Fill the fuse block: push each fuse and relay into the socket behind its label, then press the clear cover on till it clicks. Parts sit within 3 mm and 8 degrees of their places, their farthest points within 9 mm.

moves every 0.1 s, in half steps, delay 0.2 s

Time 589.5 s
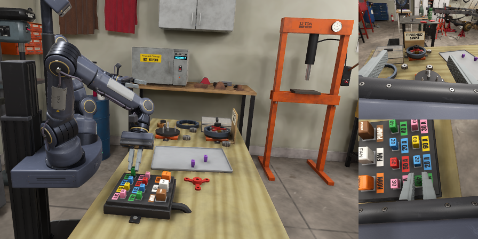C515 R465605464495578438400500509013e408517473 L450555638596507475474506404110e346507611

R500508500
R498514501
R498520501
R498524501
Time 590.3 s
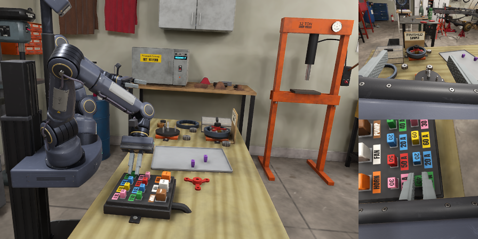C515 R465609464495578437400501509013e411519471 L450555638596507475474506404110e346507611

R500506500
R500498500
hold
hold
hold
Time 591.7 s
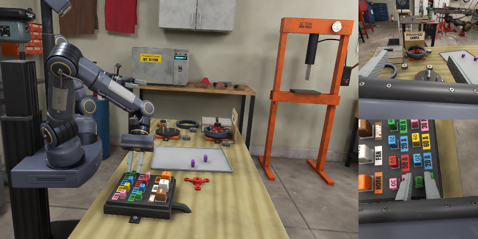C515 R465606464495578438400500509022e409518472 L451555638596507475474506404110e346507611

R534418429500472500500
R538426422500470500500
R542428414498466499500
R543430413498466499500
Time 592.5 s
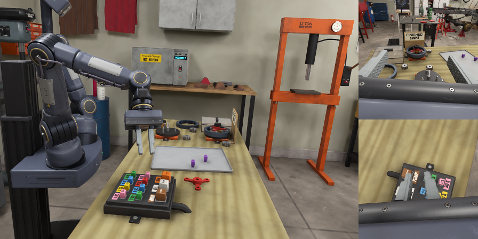C515 R479578436518579441404500470022e394511478 L450555638596507475474506404110e346507611

R542440416498468499500
R539448420500470500500
R530468436500476500500e518526461
R521492456498486499500
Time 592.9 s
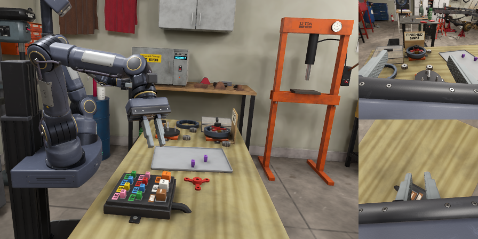C515 R488565418531579447413500450022e395513475 L450555638596507475474506404110e346507611

R510502480
hold
hold
hold
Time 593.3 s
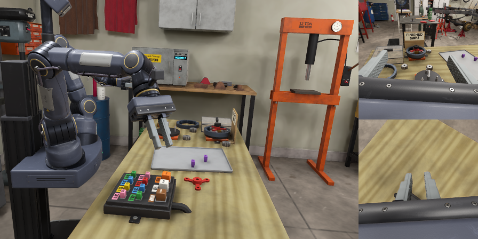C515 R492563410535579450418500443022e398517469 L450555638596507475474506404110e346507611

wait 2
L499500502
L504498507502498501500
L513494520504496499500
L526490533509494498500
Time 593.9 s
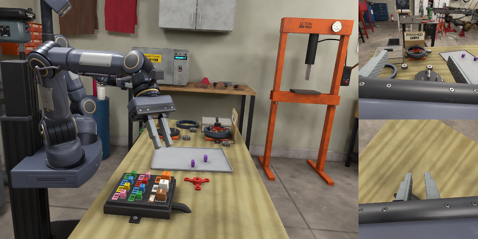C515 R492563410535579449418500443022e398517469 L451555638596507475474506404110e346507611

L538486547511492499500
L550482557515490500500
L562478566517486499500e528494552
L574474572519484499500e534494562
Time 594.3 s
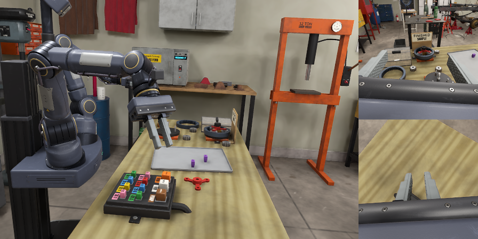C515 R492563410535579449418500443022e398517469 L457553646598509480479513403110e348506615

L587470580519482499500e545496568
L599468582519482499500
L606470580519480499500
L616470579518480501500
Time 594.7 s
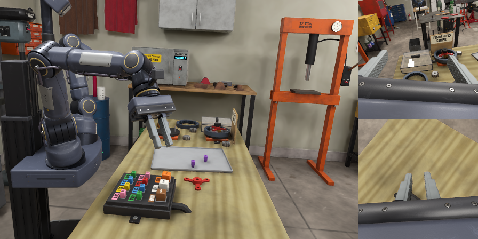C515 R492563410535579449418500443022e398517469 L473548661599510492489526404110e356505627

L621474571514478502500
L627478565511478503500
L624488554507480506500
L620498544502480509500
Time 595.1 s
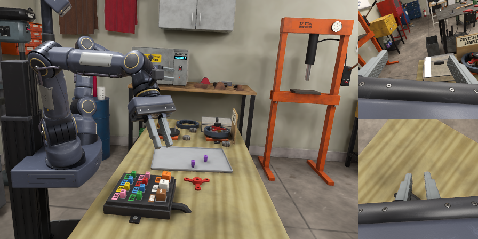C515 R492563410535579449418500443022e398517469 L498542676599512507502536407110e370507642

L620510532497482511500
L613524519493486517500
L606538509490488520500e599558544
L598552502485490523500e602560530
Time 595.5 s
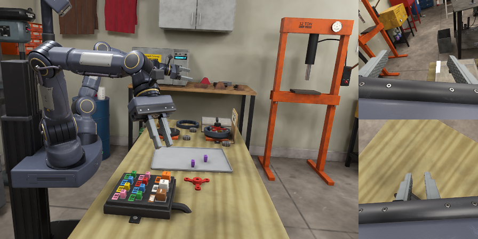C515 R492563410535579449418500443022e398517469 L523543683596519519511537408110e390513654

L592562479482496526500e602560514
L577572473479500527500e593564509
L563576463479504527500
L553578455477506527500
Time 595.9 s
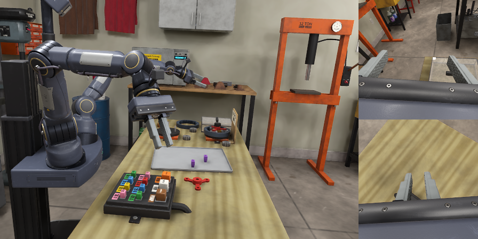C515 R492563410535579449418500443022e398516469 L543554682591537521510529405110e410526661

L544578451477508527500
L534574450481510523500
L523566452482510520500
L516558455482510518500
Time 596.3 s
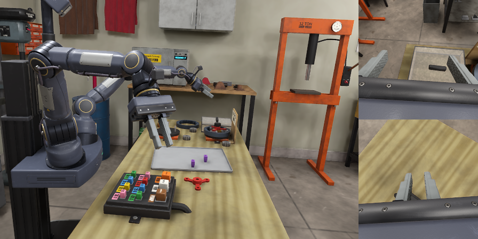C515 R492563410535579449418500443022e398517469 L554570673582556509501515401110e426539661

L511548462485510514500
L507536469488508511500
L503526476491506508500
L500514487496504505500
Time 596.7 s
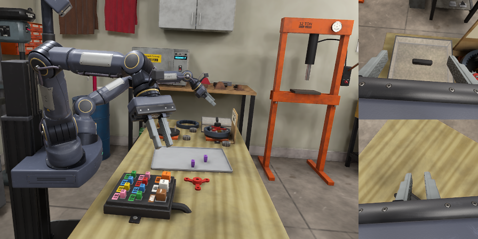C515 R492563410535579449418500443022e398517469 L558582664575566497493503400110e435548659

hold
L498500499
hold
hold
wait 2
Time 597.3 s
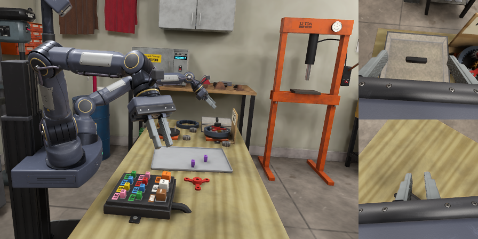C515 R492563410535579449418500443022e398517469 L558585662573568493491500400110e438552658

L495498503
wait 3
L506514500498500499470
L515534498
L524552497
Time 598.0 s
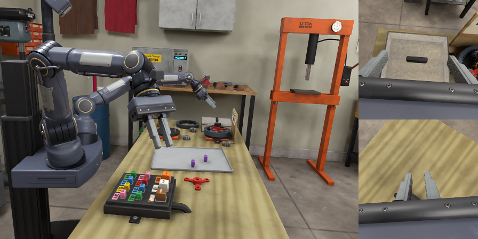C515 R492563410535579449418500443022e398517469 L558585662573568493491500400110e438551659

L526556497
L522550496500500500500
L518540497
L511522499
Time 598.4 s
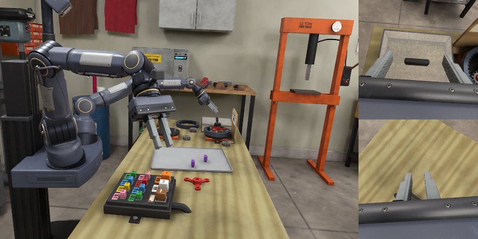C515 R492563410535579449418500443022e398517469 L563594662573568493491500400084e442558657

L502508501
hold
hold
L498510501
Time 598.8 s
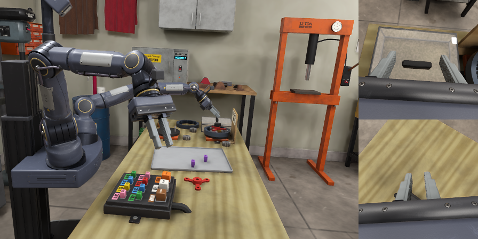C515 R492563410535579449418500443022e398517469 L566600661573568493490499400080e445563655

L498520501
L498528501500498500500e502506501
L498526501e502504499
L498520499
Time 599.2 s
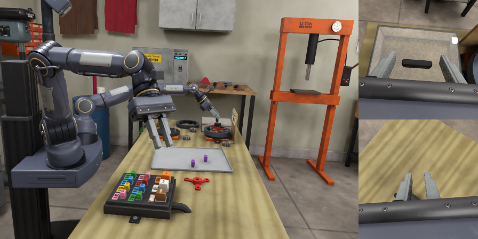C515 R492563410535579449418500443022e398517469 L565602661573568493491500400080e445564655

L498512501
L498506501
hold
hold
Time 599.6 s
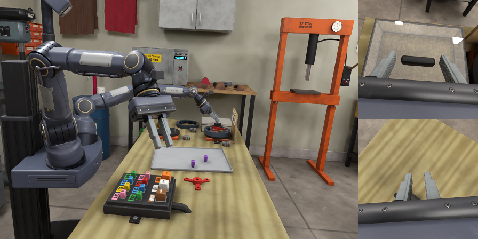C515 R492563410535579449418500443022e398517469 L566606662573568493491500400080e445564656

L498500499500500500460
L498500499500500500460
L498500499500500500460
hold
L496500499499500502460
L496500501499500502490
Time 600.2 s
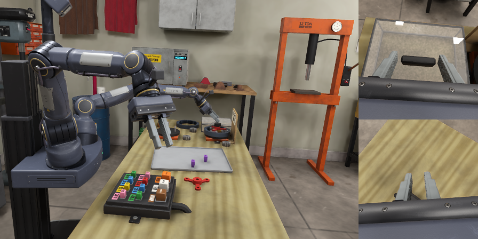C515 R492563410535579449418500443022e398517469 L566607662573568494492500400067e445564656

L496490499498500499490
L498472499498500499490
L493444502
L482418505500500500500
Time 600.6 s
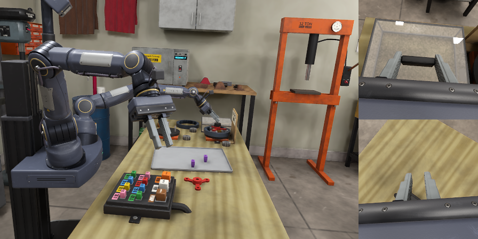C515 R492563410535579449418500443022e398517469 L565606661573568494491500400059e445564656

L455410510
L428420510
L402438513
L391456509
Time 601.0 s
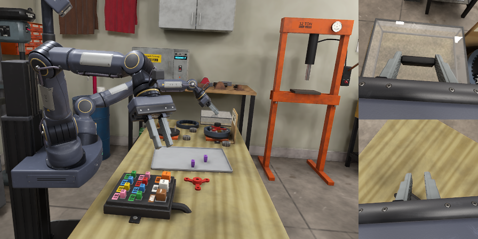C515 R492563410535579449418500443022e398517469 L562593662573568493491500400059e441557657

L388468498e395416529
L387476481
L395482454e410432502
L411486428
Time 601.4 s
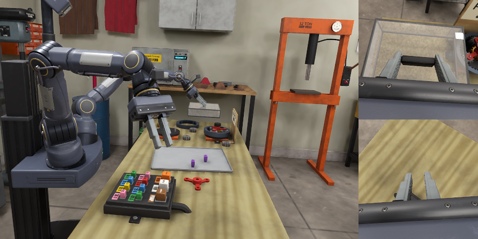C515 R492563410535579449418500443022e398517469 L541583664573568494492500400059e420538666

L434490407
L450494393
L464496389
L468496384
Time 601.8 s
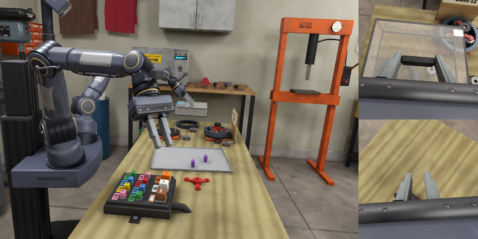C515 R492563410535579449418500443022e398517469 L523581650573568494492500400059e405524663

L470496385
L472498385
L473498388
L471498387499502502500
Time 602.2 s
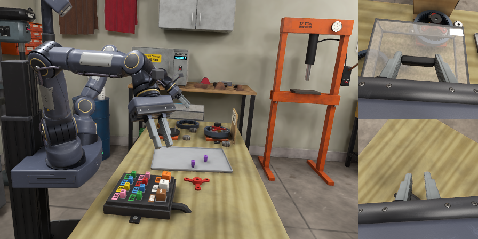C515 R492563410535579449418500443022e398517469 L517580630573568494492500400059e403517653

L469498386
L471498387
L470500385
L472498390
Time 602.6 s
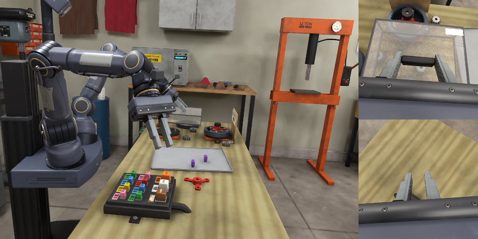C515 R492563410535579449418500443022e398517469 L512580607573568493491500400059e405514644

L471498387
L471496387
L471498387
L471498387
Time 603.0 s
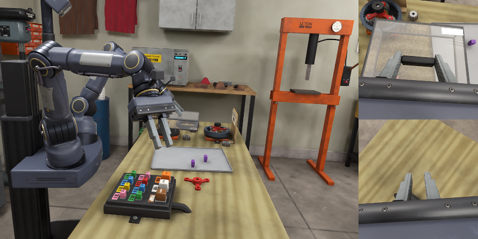C515 R492563410535579449418500443022e398517469 L506581581573568493491500400059e410513635

L471498387
L470498391
L471498387
L471498387501500498500
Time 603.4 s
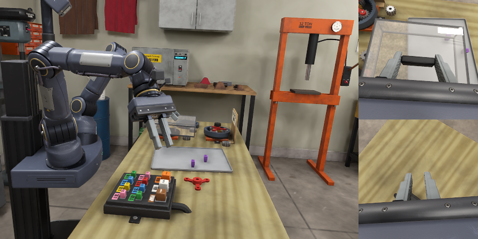C515 R492563410535579449418500443022e398517469 L501580557573568493491499400059e417514622

L470498389
L469498388
L470498391
L468500390
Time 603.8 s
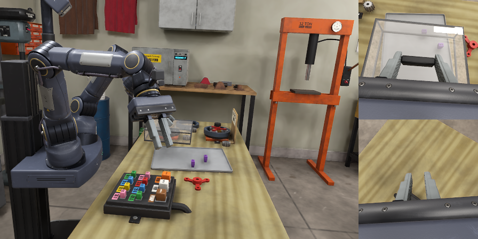C515 R492563410535579449418500443022e398517469 L495581533573568494491500400059e422517605

L464502391
L461504392500502500500
L460504396
L463504408
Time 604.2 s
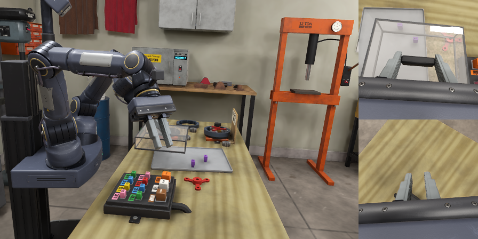C515 R492563410535579449418500443022e398517469 L489581511573568494492500400059e423523587

L468504424
L475504444
L484500468
L491498487
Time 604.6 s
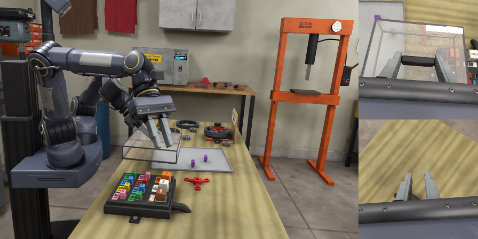C515 R492563410535579449418500443022e398517469 L482583491573569493491500400059e421532570

hold
hold
hold
L498496501
B499496500
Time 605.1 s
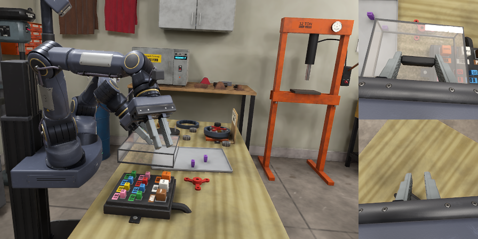C515 R492563410535579449418500443022e398517469 L480583486573568493491500400059e420534566

B497485500
B494469500
B492455500
B490445499
B489443499
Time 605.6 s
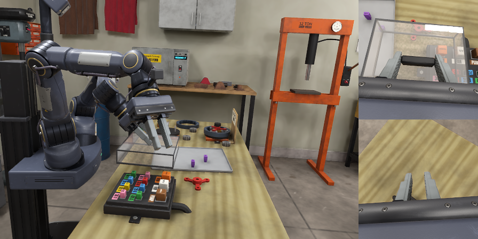C515 R491563405535578449418500443022e398517463 L480583481573568493491499400059e419534560

L498496506500498500500 B489446499
B491455499
L498496506 B494470499
B497486500
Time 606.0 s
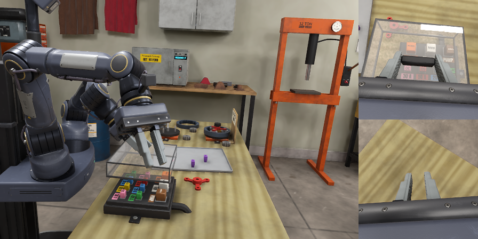C515 R489563381535579449418500443022e395517440 L477583457573568493491500400059e417534537

hold
hold
hold
hold
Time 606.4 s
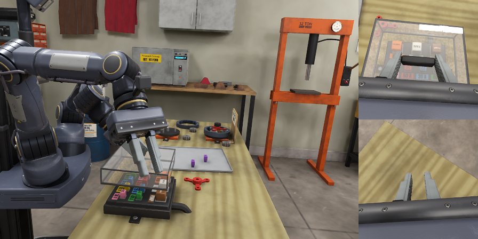C515 R488563373535579449418500443022e394516432 L476583449573569493491500400059e416534529

hold
hold
hold
L498514501
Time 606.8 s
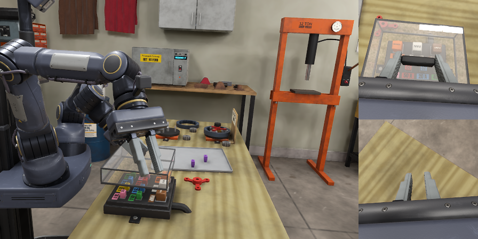C515 R488563373535579449418500443022e394517432 L476583449573569493491500400059e416534529

L499532502
R498498501 L501550502
L501554502
L499552502
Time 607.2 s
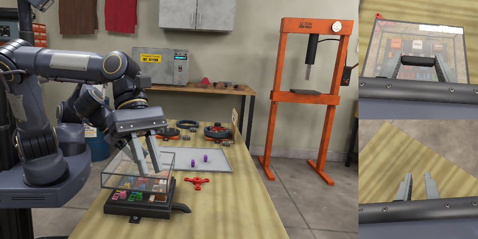C515 R488563373535579449418500443022e394517432 L476588449573568493491500400059e416535528

L499538504
L499522504
hold
hold
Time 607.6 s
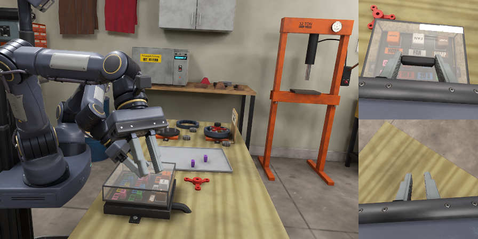C515 R488563373535579449418500443022e394517432 L477596449574567493491500400059e418538527

L498508501501500504500
hold
hold
L493510504
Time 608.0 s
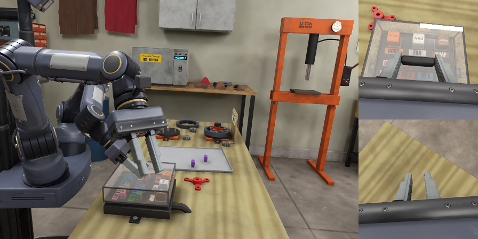C515 R488563373535579449418500443022e394517432 L477597449575566493491499400059e418538527

L491512503
L491520503
L493526504
L493532504
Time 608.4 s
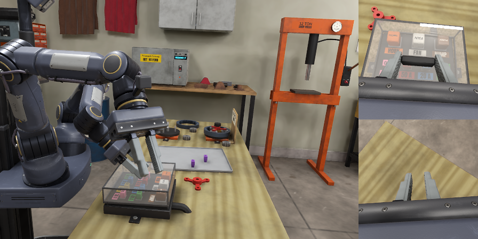C515 R488563373535579449418500443022e394517432 L477597449575565493491499400059e417537527

L495536503
L495542503
L495548503
hold
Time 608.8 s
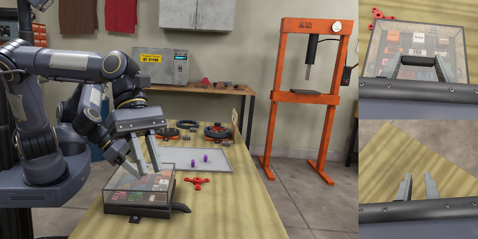C515 R487563373535579449418500443022e394517432 L476598449577564493491499400059e417538526

hold
L495554503
L495560503
L495562503
hold
hold
L495564503502500513500
L495566503
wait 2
L497552503
L497538503
L499522502
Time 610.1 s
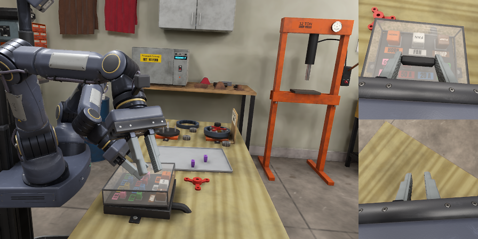C515 R487563373535579449418500443022e394517432 L476598449577564493491499400059e417538526

L499506502502500515500
L501492502
L501482502
L497484503
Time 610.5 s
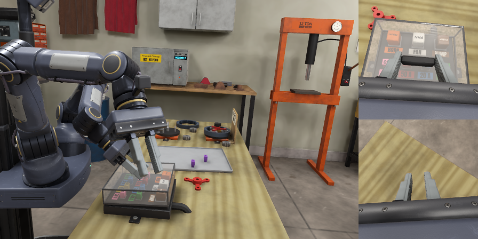C515 R488563373535579449418500443022e394517432 L477597449575566493492499400059e417538526

hold
hold
hold
L502498501
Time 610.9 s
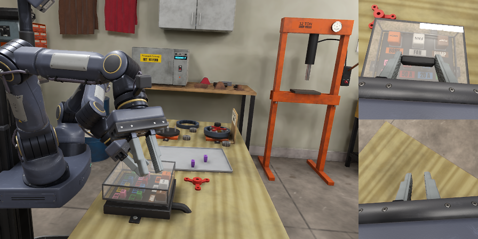C515 R488563373535579449418500443022e394517432 L477595449572569494491500400059e418538527

L506500500
hold
L499498502
hold
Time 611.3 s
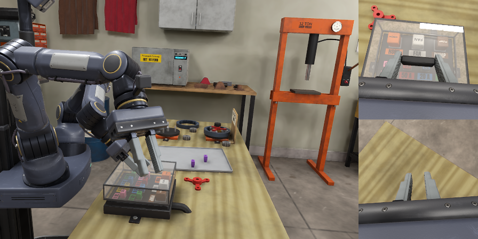C515 R488563373535579449418500443022e394517432 L478596449572569494492500400059e418538527

hold
L498502501
L498504501
L497510503
L497514503
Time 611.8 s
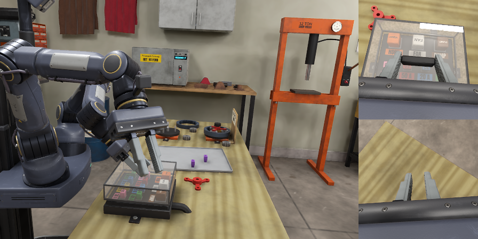C515 R488563373535579449418500443022e394517432 L478595449572569494491500400059e418538527

L497520503502500501500
L498526501
L498520501
L497526503
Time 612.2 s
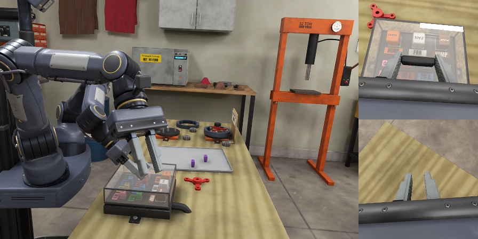C515 R488563373535579449418500443022e394517432 L478599449573568494492500400059e419539527

L497536503
L497542503
L497544503
hold
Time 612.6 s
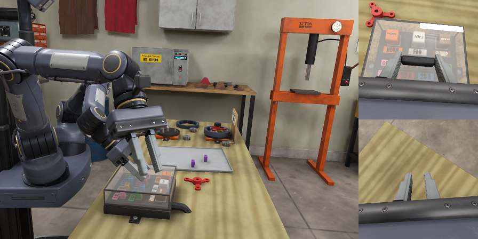C515 R487563373535579449418500443022e394517432 L478599449573568493492499400059e419540526

hold
L497530503
L497518503
L497506503
L498498501
